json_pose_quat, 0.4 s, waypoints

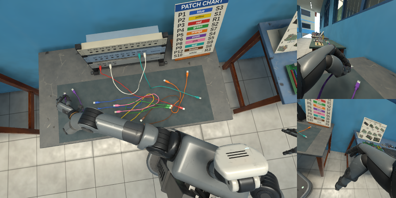R 310 -419 224, -7 29 -95, 98 18 -2, 96, tips 17 -13 122, 29 106 123, 6 107 125, -18 107 121. L 101 856 95, 67 49 -56, 34 -87 -35, 0, tips 17 -38 123, 24 -48 123, 6 -60 125, -14 -43 57. Base. Camera 62 264 1196, 20 8 -98, 37 -93 0
{"right": {"position": [0.310, -0.419, 0.224], "rotation": [0.123, -0.634, -0.758, -0.091], "gripper": 0.096, "thumb": [0.017, -0.013, 0.122], "index": [0.029, 0.106, 0.123], "middle": [0.006, 0.107, 0.125], "ring": [-0.018, 0.107, 0.121]}, "left": {"position": [0.101, 0.856, 0.095], "rotation": [0.237, -0.880, -0.084, -0.402], "gripper": 0.000, "thumb": [0.017, -0.038, 0.123], "index": [0.024, -0.048, 0.123], "middle": [0.006, -0.060, 0.125], "ring": [-0.014, -0.043, 0.057]}, "base": [0.000, 0.000, 0.000]}

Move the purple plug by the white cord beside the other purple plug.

{"right": {"position": [0.311, -0.419, 0.224], "rotation": [0.122, -0.634, -0.759, -0.091], "index": [0.029, 0.106, 0.124]}, "left": {"position": [0.077, 0.903, 0.052], "rotation": [0.286, -0.860, -0.169, -0.388], "thumb": [0.019, -0.053, 0.118], "index": [0.024, -0.043, 0.121], "middle": [0.006, -0.050, 0.121], "ring": [-0.013, -0.043, 0.057]}, "base": [0.000, 0.000, -0.001]}
